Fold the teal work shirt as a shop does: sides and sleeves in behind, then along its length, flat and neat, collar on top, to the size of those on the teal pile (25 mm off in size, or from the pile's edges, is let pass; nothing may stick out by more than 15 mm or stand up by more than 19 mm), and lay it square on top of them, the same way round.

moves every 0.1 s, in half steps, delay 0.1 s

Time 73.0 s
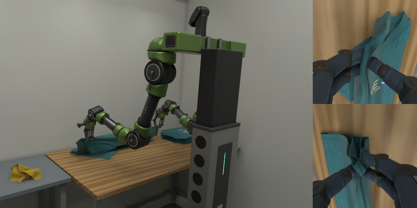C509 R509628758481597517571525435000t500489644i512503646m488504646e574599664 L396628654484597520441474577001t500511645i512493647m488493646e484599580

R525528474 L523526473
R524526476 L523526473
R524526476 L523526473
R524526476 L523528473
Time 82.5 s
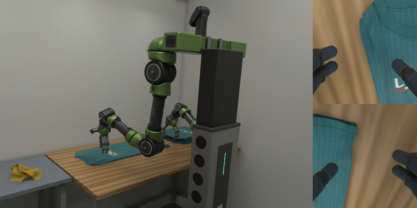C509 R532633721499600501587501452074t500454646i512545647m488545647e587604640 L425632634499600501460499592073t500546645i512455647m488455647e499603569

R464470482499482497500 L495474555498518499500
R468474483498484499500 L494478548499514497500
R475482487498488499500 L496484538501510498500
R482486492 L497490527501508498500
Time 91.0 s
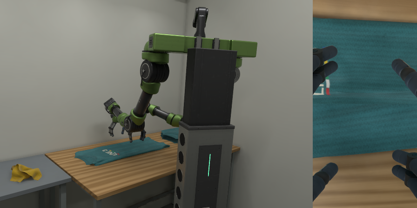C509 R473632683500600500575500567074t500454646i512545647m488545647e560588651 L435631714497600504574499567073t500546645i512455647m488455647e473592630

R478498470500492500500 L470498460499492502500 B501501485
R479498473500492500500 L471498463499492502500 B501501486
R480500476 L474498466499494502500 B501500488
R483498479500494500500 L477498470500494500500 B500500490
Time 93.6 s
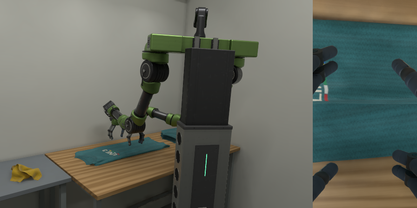C509 R471638682501600500574500567074t500454646i512545647m488545647e558585650 L434638715497600503574500567073t500546645i512455647m488455647e473593632

R494546499 L504548511496500498500
R493548501 L503548512
R493546501 L502546510
R494544499 L501542512498500499500
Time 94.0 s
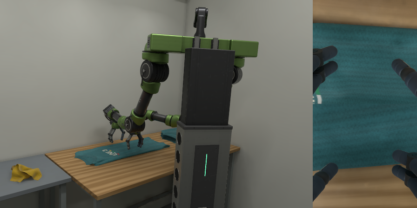C509 R470646682501600500574500567074t500454646i512545647m488545647e557583651 L434646717498600501574501567073t500546645i512455647m488455647e473592634

R496538500 L503538508
R496534500 L503534508498500499500
R497528501 L504528506
R498524499 L502522505
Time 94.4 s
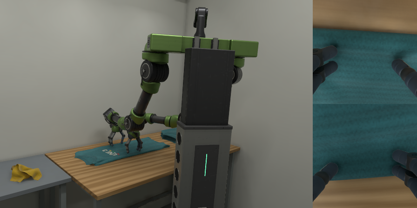C509 R468652682501600500574500567074t500454646i512545647m488545647e555582652 L434652718499600500574501567073t500546645i512455647m488455647e472591636

R499518497 L503516503
R499512497 L501512503
R501506498 L502506501500500500500
hold
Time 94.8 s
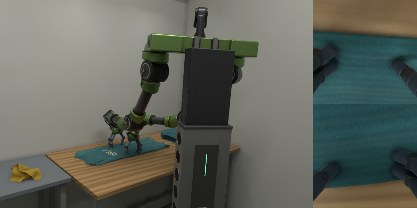C509 R468655682501600500574499567074t500454646i512545647m488545647e554581652 L434655719499600500574501567074t500546645i512455646m488455647e471590637

hold
hold
Rt500505500i500495500m500495500 Lt500495500i500505500m500505500
R503504499 L503504499
Rt500505500 Lt500495500i500505500
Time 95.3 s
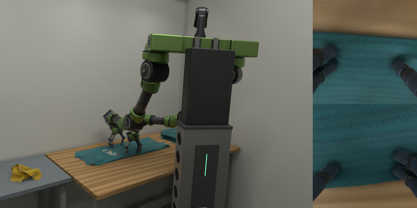C509 R468655682501600500574499567072t500456646i512544647m488545647e554581652 L434655719499600499574501567071t500544645i512456646m488455647e471590637

Rt500505500i500495500m500495500 Lt500495500i500505500m500505500
Rt500505500i500495500m500495500 Lt500495500i500505500m500505500
Rt500505500i500495500m500495500 Lt500495500i500505500m500505500
Rt500505500i500495500m500495500 Lt500495500i500505500m500505500
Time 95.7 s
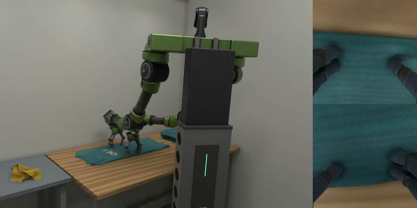C509 R468655682501600500574499567061t500461645i512540646m488540646e554581652 L434655719499600500574501567061t500538645i512461646m488460646e471590637

Rt500505500i500495500m500495500 Lt500495500i500505500m500505500
Rt500505500i500495500m500495500 Lt500495500i500505500m500505500
Rt500505500i500495500m500495500 Lt500495500i500505500m500505500
Rt500505500i500495500m500495500 Lt500495500i500505500m500505500
Rt500505500i500495500m500495500 Lt500495500i500505500m500505500
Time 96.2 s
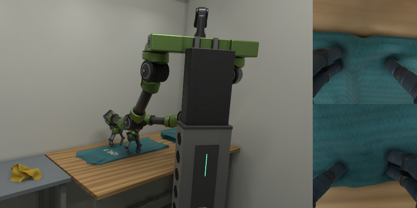C509 R468655682500600500574500567054t500465646i512536646m488536646e554581652 L434655720499600500574501567053t500534645i512464646m488464646e471590637

Rt500505500i500495500m500495500 Lt500495500i500505500m500505500
Rt500505500i500495500m500495500 Lt500495500i500505500m500505500
Rt500505500i500495500m500495500 Lt500495500i500505500m500505500
Rt500505500i500495500m500495500 Lt500495500i500505500
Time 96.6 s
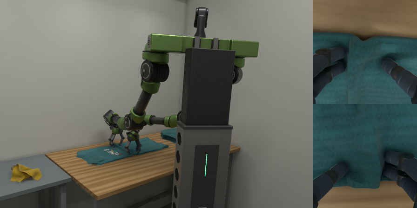C509 R468655682500600500574500567046t500469646i512532646m488532646e554581652 L434655720499600500574501567044t500529645i512468646m488468646e471590637

Rt500505500i500495500m500495500 Lt500495500i500505500m500505500
Rt500505500i500495500m500495500 Lt500495500i500505500
Rt500505500i500495500m500495500 Lt500495500i500505500m500504500
Rt500505500i500495500m500495500 Lt500495500i500505500m500504500
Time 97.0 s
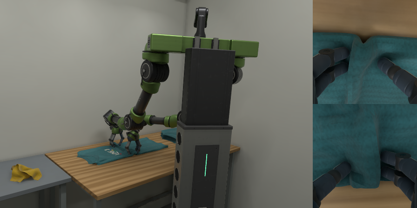C509 R468655682500600500574500567037t500474646i512528646m488527646e554581652 L434655720499600500574501567036t500525646i512472646m488471646e471590637

Rt500505500i500495500m500495500 Lt500495500i500505500m500504500
Rt500505500i500495500m500495500 Lt500495500i500505500m500504500
Rt500505500i500495500m500495500 Lt500495500i500505500m500504500
Rt500506500i500495500m500495500 Lt500494500i500505500m500504500
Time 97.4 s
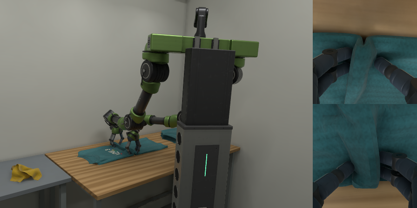C509 R468655682500600500574500567028t500478646i512523647m488523646e554581652 L434655720499600500574501567028t500520646i512476646m488475646e471590637

Rt500506500i500495500m500495500 Lt500494500i500505500m500504500
Rt500506500i500495500m500495500 Lt500494500i500505500m500504501
Rt500506500i500495500m500495500 Lt500494500i500505500m500504501
Rt500506500i500495500m500495500 Lt500494499i500505500m500504500
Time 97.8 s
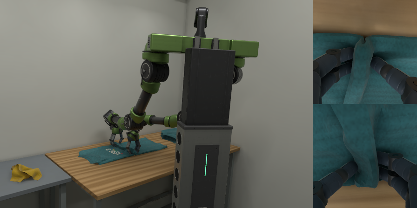C509 R468655682500600500574500567019t500483646i512519647m488519647e554581652 L434655720499600500574501567019t500515646i512480647m488478647e471590637

Rt500506500i500495500m500495500 Lt500493500i500505500m500506500
Rt500501499i500494500m500494500 Li500506500
Ri500494500m500494500 Lt500494500i500506500m500505500
Ri500494499m500494499 Lt500499499i500506500m500506500
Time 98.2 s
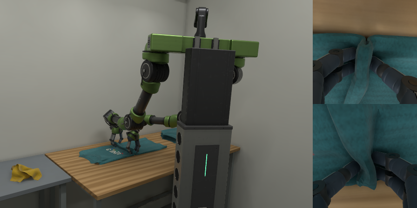C509 R468655682500600500574500567014t500485646i512516647m488515647e554581652 L434655720499600500574501567012t500511647i512482648m488481647e471590637

R503506497500500500500i500493499m500493499 Li500507499m500507499
L502508496498500499500i500503499
Rt500501500i500494500m500494500 Lm500507499
Ri500494500m500494500 L503506497i500501499
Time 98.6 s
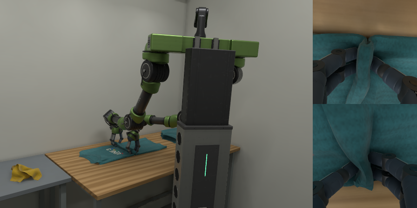C509 R468655682500600500574499567011t500484646i512512647m488511647e554581652 L434655719499600499574501567011t500512646i512484647m488484647e471590638

Ri500494500m500494500 Lt500493497i500506498m500505498
Ri500498499m500498499 Lt500481491i500515494m500514494
Rt500514494i500489495m500489495 Lt500472483i500524489m500522489
Rt500526487i500480490m500481490 Lt500471481i500525488m500524488
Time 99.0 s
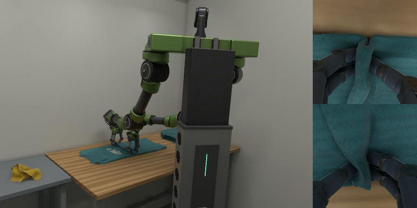C509 R468655683500600500574500567008t500484646i512509647m488509647e554581652 L434655719499600499574501567004t500508644i512486646m488487646e471590638

Rt500533481i500474486m500474486 Lm500523489
Rt500531482 Lt500473483
hold
Rm500475487
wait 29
R504502500 L503502497
R504498500 L504498500
R506490501 L506490501
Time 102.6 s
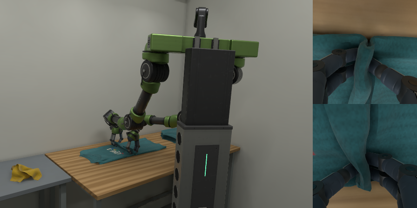C509 R468655682500600500574500567005t500486645i512507646m488508646e554581652 L434655719499600499574502567003t500507643i512486646m488487645e471590638

R508484501 L508484501
R512474503 L510474502
R514466504 L512468503
R515460505 L515460507503500499500
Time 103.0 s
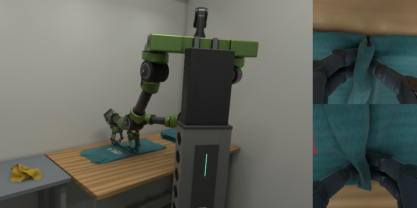C509 R469651683500600500574500567005t500486645i512507646m488508646e556582651 L435651720499600499574501567003t500507643i512487646m488488645e472590637

R516456507 L516456507
R519454511 L519452511
R521454512 L521452512501500498500
R524452511 L522450514
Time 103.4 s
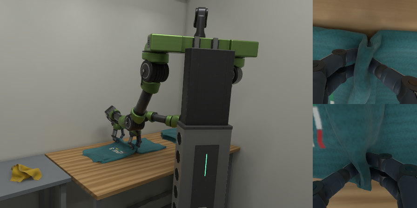C509 R472644685500600500574500567005t500486645i512507646m488508646e558584651 L438645722500600500574500567003t500507643i512487646m488488645e473590638

R525452512 L522450514
R526452514503500499500 L526450514
R528452515 L528452515
R530454516 L530454516
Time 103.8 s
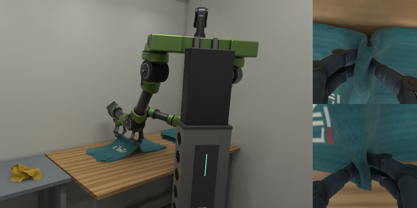C509 R475638687500600501574499567005t500486645i512507646m488508646e560586651 L441638724500600500574500567003t500507643i512487646m488488645e474590639

R530454516501500498500 L529454518
R531456519502500496500 L531456519
R533458519 L532458521
R535462520 L532462521
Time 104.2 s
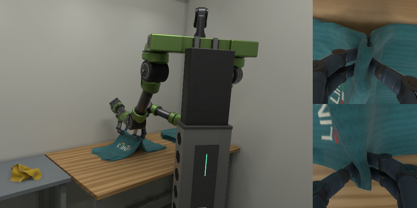C509 R479631690502600502574498567005t500486645i512507646m488508646e562586652 L445632727500600500574500567003t500507643i512487646m488488645e475589641

R534466522501500498500 L534464522
R534468522502500496500 L536466523
R535472525 L538470524
R537472525503500497500 L537472525
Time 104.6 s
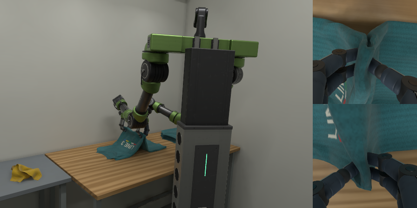C509 R484627693503600502574496567005t500486645i512507646m488508646e564587653 L450627731500600500574500567003t500507643i512487646m488488645e476588643

R539474526 L538474528
R540476527 L538474528
R540478529503500499500 L540476529
R538482528 L538480528
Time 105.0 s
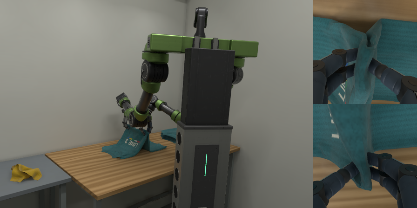C509 R490623698504600504574495567005t500486645i512507646m488508646e566587655 L456623735500600500574500567003t500507643i512487646m488488645e477587647

R534484526502500496500 L535484525
R530488520 L529488522
R525490518 L525490518
R520492514 L520492514
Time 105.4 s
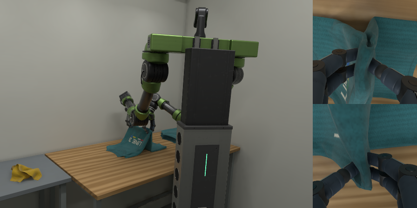C509 R494621702505600504574493567005t500486644i512507646m488508646e567587656 L460621739500600500574500567003t500507643i512487646m488488645e479585649

R516494509 L516494509
L511494505
R506496501502500501500
hold
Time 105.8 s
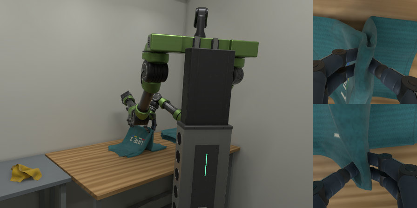C509 R496620703505600504574493567005t500486644i512507646m488508646e568588657 L462620741500600500574500567003t500507643i512487646m488488645e479585650

R503498499
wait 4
R503498499
hold
R504498500
hold
hold
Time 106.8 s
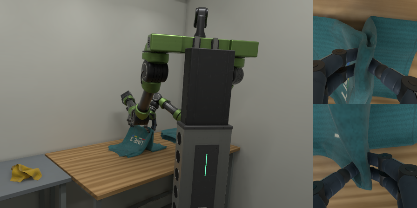C509 R496620703505600505574493567005t500486644i512507646m488508646e568588657 L462620741500600500574500567003t500507643i512487646m488488645e479585650

hold
hold
B503496500
B507488500
L506498501 B512478500
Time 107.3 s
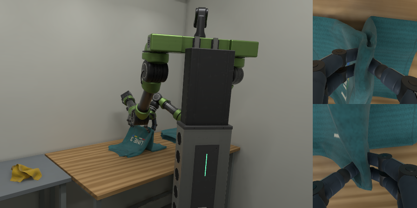C509 R497620704505600505574493567005t500486644i512507646m488508646e570588658 L462620741500600500574500567003t500507643i512487646m488488645e481585652

B517470500
B522462500
B526455500
B529450500
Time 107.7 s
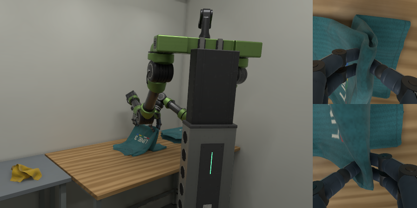C509 R509620715505600505574493567005t500486644i512507646m488508646e583588670 L475620752500600500574500567003t500507643i512487646m488488645e494585664

B532446500
B534442500
B535439500
B535439500
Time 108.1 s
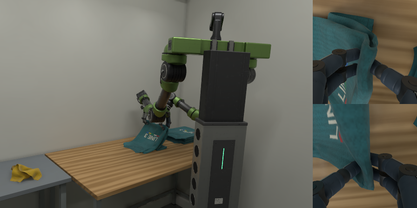C509 R528621733505600505574493567005t500486644i512507646m488508646e603588689 L494620770500600500574500567003t500507643i512487646m488488645e514585682

B535440500
R502498496 B534441500
B532444500
B530449500
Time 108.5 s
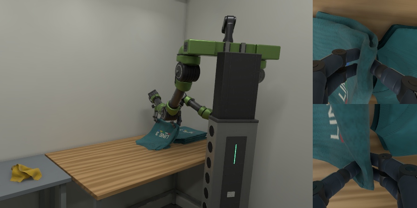C509 R550621753505600505574493567005t500486644i512507646m488508646e624588708 L516620790500600500574500567003t500507643i512487646m488488645e536585702

B526455500
B522462500
B518469500
B514478500
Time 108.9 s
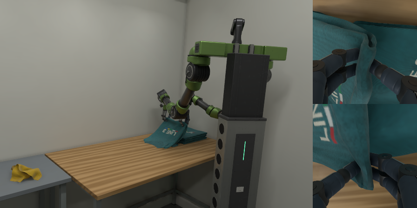C509 R566621768505600505574493567005t500486644i512507646m488508647e639588721 L532620805500600500574500567003t500507643i512487646m488488645e550585715

B508486500
hold
hold
hold
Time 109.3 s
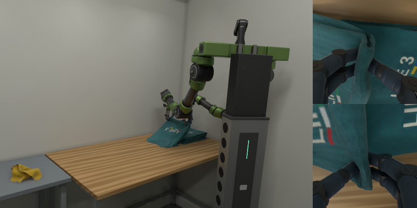C509 R570621771505600505574493567005t500486644i512507646m488508647e642588724 L536620809500600500574500567003t500507643i512487646m488488645e553585718

hold
hold
hold
hold
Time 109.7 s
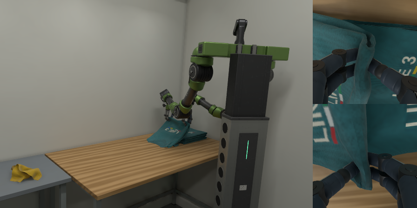C509 R570621771505600505574493567005t500486644i512507646m488508647e642588724 L536620808500600500574500567003t500507643i512487646m488488645e553585718

hold
hold
hold
hold
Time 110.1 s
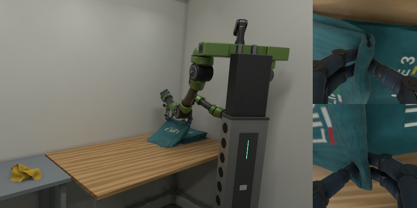C509 R570620771505600505574493567005t500486644i512507646m488508647e642588724 L536620808500600500574500567003t500507643i512487646m488488645e553585718

hold
R504496502 L504496500
R505494502 L506494501
R509490504 L509490504
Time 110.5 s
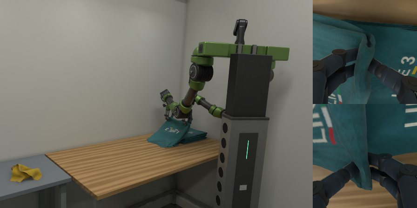C509 R570620771505600505574493567005t500486644i512507646m488508647e642588724 L536620808500600500574500567003t500507643i512487646m488488645e553585718

R513486506501500503500 L513486506
R516482507 L516482509503500499500
R519480511503500503500 L519478511
R522478514 L522476514503500497500
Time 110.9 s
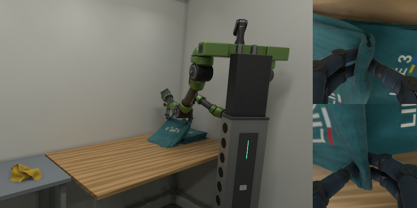C509 R572618773504600505574493567005t500486644i512507646m488508647e643588725 L538618810500600500574499567003t500507643i512487646m488488645e553584719

R526476516503500503500 L525474518
R527478517 L527476519
R528478520502500505500 L527478519502500496500
R528480520 L527480519
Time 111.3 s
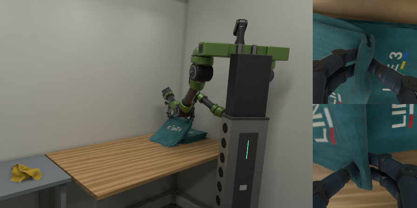C509 R575615775502600507574494567005t500486644i512507646m488508647e644588726 L541615813502600501574498567003t500507643i512487646m488488645e554583721

R528482520502500505500 L528480521503500497500
R528484520503500503500 L529482522503500497500
R529484522503500503500 L529484522503500497500
R529486522 L529486522503500497500
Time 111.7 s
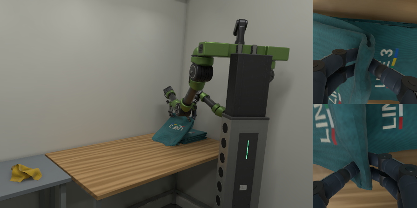C509 R579613779500600508574495567005t500486644i512507646m488508647e646589727 L545612816503600503574496567003t500507643i512487646m488488645e555581723

R531486523504500502500 L529486522503500497500
R531488523504500502500 L531488523503500497500
R531490523504500502500 L531488523503500497500
R529492522503500503500 L528490521503500497500
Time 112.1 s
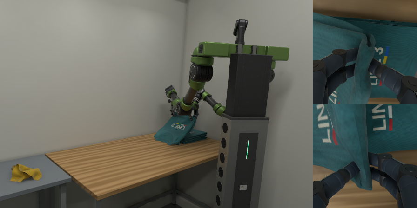C509 R584611783499600509574495567005t500486644i512507646m488508647e648589728 L550611820505600504574494567003t500507643i512487646m488488645e556580725

R528492521503500503500 L526492521503500497500
R523494517 L523494517503500497500
R520496514504500502500 L520494514
R517496512 L515494511
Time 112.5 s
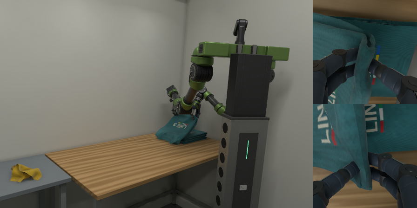C509 R587610786497599511574495567005t500486644i512507646m488508647e650589729 L553610823506600506574492567003t500507643i512487646m488488645e557579727

R512498508 L512496508
hold
hold
hold
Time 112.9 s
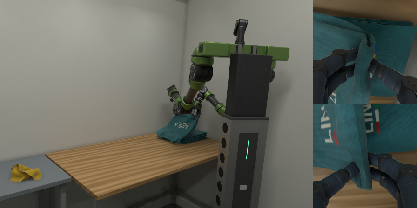C509 R588610787497599511574494567005t500486644i512507646m488508647e650589729 L554610824506600506574492567003t500507643i512487646m488488645e558578728

R503498499
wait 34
R503498499 L503498499
R504500500 L504500500
R508502501 L508502501
R509504504503500499500 L511504505503500499500
